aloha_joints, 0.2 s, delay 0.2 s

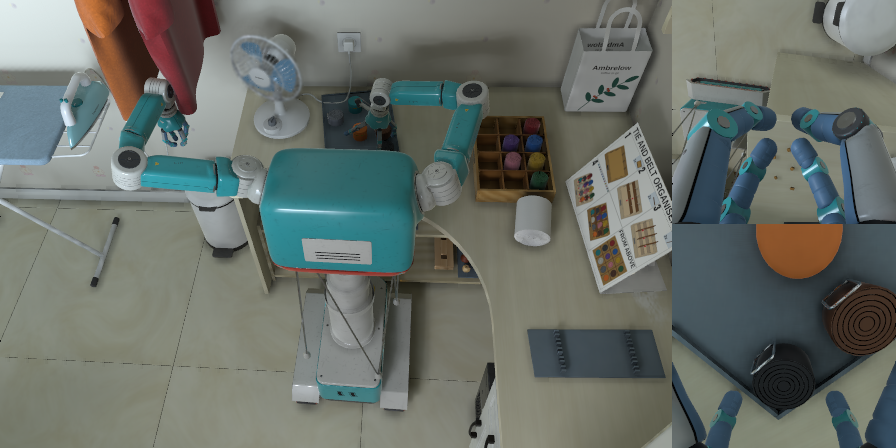R joints 93 41 -81 103 -90 74 -21, 451 -67 66, 7 11 -99, 21 -97 -9, 126, tips 0 -105 99, 104 0 100, 0 58 123, -58 0 123. L joints 91 126 -82 114 -70 92 60, 279 558 198, -1 1 -100, 60 80 0, 20, tips 0 17 123, 17 0 123, 0 -17 123, -17 0 123. Torso joints 321. Base. Camera -1026 -188 1621, 57 11 -81, 10 -99 -7
[1.597, 2.208, -1.435, 1.994, -1.227, 1.613, 1.054, 0.16, 0.000, 0.017, 0.123, 0.017, 0.000, 0.123, 0.000, -0.017, 0.123, -0.017, 0.000, 0.123, 1.627, 0.719, -1.421, 1.799, -1.567, 1.299, -0.361, 1.00, 0.000, -0.105, 0.099, 0.104, 0.000, 0.100, 0.000, 0.058, 0.123, -0.058, 0.000, 0.123, 0.321, 0.000, 0.000, 0.000]

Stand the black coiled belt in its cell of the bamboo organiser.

[1.597, 2.208, -1.435, 1.994, -1.227, 1.613, 1.054, 0.16, 0.000, 0.017, 0.123, 0.017, 0.000, 0.123, 0.000, -0.016, 0.123, -0.016, 0.000, 0.123, 1.586, 0.701, -1.449, 1.792, -1.618, 1.265, -0.353, 1.00, 0.000, -0.105, 0.099, 0.105, 0.000, 0.099, 0.000, 0.058, 0.123, -0.058, 0.000, 0.122, 0.321, 0.000, 0.000, 0.000]
